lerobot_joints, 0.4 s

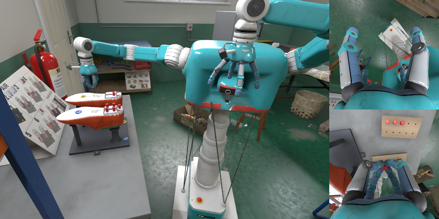R joints -54 67 69 97 -96 106 1, 104 -714 155, 0 -2 -100, -88 47 0, 5, tips 0 -8 122, 9 0 123, 0 10 122, -9 0 123. L joints 121 23 -70 82 -62 97 -2, 350 -56 326, 0 0 -100, 0 -100 0, 126, tips 0 73 123, 73 0 123, 0 -73 123, -73 0 123. Torso joints 413. Base. Camera 911 -198 535, -85 -12 -51, -16 99 2
{"right_j1.pos": -54.0, "right_j2.pos": 67.1, "right_j3.pos": 68.8, "right_j4.pos": 96.5, "right_j5.pos": -96.1, "right_j6.pos": 106.1, "right_j7.pos": 0.6, "right_grip.pos": 4, "right_thumb_x.pos": 0.0, "right_thumb_y.pos": -8.2, "right_thumb_z.pos": 122.1, "right_index_x.pos": 9.1, "right_index_y.pos": 0.0, "right_index_z.pos": 122.8, "right_middle_x.pos": 0.0, "right_middle_y.pos": 10.1, "right_middle_z.pos": 122.2, "right_ring_x.pos": -9.1, "right_ring_y.pos": 0.0, "right_ring_z.pos": 122.7, "left_j1.pos": 120.7, "left_j2.pos": 22.9, "left_j3.pos": -70.0, "left_j4.pos": 81.9, "left_j5.pos": -61.5, "left_j6.pos": 97.0, "left_j7.pos": -1.8, "left_grip.pos": 100, "left_thumb_x.pos": 0.0, "left_thumb_y.pos": 72.7, "left_thumb_z.pos": 123.1, "left_index_x.pos": 72.8, "left_index_y.pos": 0.0, "left_index_z.pos": 123.1, "left_middle_x.pos": 0.0, "left_middle_y.pos": -72.8, "left_middle_z.pos": 123.1, "left_ring_x.pos": -72.8, "left_ring_y.pos": 0.0, "left_ring_z.pos": 123.1, "t1.pos": 412.7, "forward.pos": 0.0, "left.pos": 0.0, "turn_left.pos": 0.0}

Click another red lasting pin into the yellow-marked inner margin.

{"right_j1.pos": -51.9, "right_j2.pos": 72.7, "right_j3.pos": 74.4, "right_j4.pos": 113.3, "right_j5.pos": -84.9, "right_j6.pos": 113.5, "right_j7.pos": 21.4, "right_grip.pos": 0, "right_thumb_x.pos": 0.0, "right_thumb_y.pos": 5.1, "right_thumb_z.pos": 113.6, "right_index_x.pos": -13.5, "right_index_y.pos": 0.0, "right_index_z.pos": 107.1, "right_middle_x.pos": 0.0, "right_middle_y.pos": -11.1, "right_middle_z.pos": 108.1, "right_ring_x.pos": 12.8, "right_ring_y.pos": 0.0, "right_ring_z.pos": 108.5, "left_j1.pos": 120.7, "left_j2.pos": 22.9, "left_j3.pos": -70.0, "left_j4.pos": 81.9, "left_j5.pos": -61.5, "left_j6.pos": 97.0, "left_j7.pos": -1.8, "left_grip.pos": 100, "left_thumb_x.pos": 0.0, "left_thumb_y.pos": 72.7, "left_thumb_z.pos": 123.1, "left_index_x.pos": 72.8, "left_index_y.pos": 0.0, "left_index_z.pos": 123.1, "left_middle_x.pos": 0.0, "left_middle_y.pos": -72.8, "left_middle_z.pos": 123.1, "left_ring_x.pos": -72.8, "left_ring_y.pos": 0.0, "left_ring_z.pos": 123.1, "t1.pos": 412.6, "forward.pos": 0.0, "left.pos": 0.0, "turn_left.pos": 0.0}
